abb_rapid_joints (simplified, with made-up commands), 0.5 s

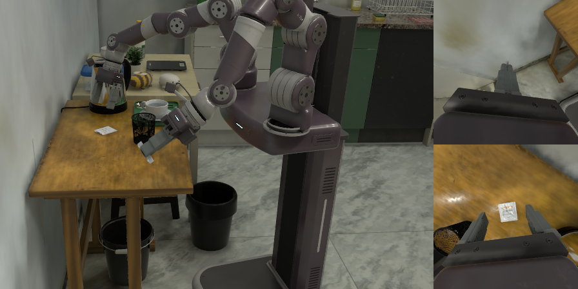R joints 40 22 81 16 -155 -57 -82, 483 -443 865, 31 20 -93, 49 -87 -2, 82. L joints 22 -11 48 115 129 31 -16, 466 258 992, 78 -11 -61, -52 -67 -54, 0. Torso joints 669. Base. Camera 696 1346 1512, -32 -85 -41, -94 33 4
T_ROB_R: MoveAbsJ [40.2,21.7,80.6,16.2,-155.1,-57.1,-82.0], v10, fine, tool0;
T_ROB_R: g_MoveTo 82.0;
T_ROB_L: MoveAbsJ [22.2,-10.9,48.0,115.5,129.3,30.9,-16.2], v10, fine, tool0;
T_ROB_L: g_MoveTo 0.0;
Set_torso [669.0];
Set_base [0.0,0.0,0.0];

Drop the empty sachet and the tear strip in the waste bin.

T_ROB_R: MoveAbsJ [36.7,37.7,72.6,17.2,-162.9,-48.6,-75.8], v200, fine, tool0;
T_ROB_L: MoveAbsJ [22.2,-11.3,48.6,115.2,129.1,30.8,-16.0], v10, fine, tool0;
Set_base [-0.1,-0.1,0.0];
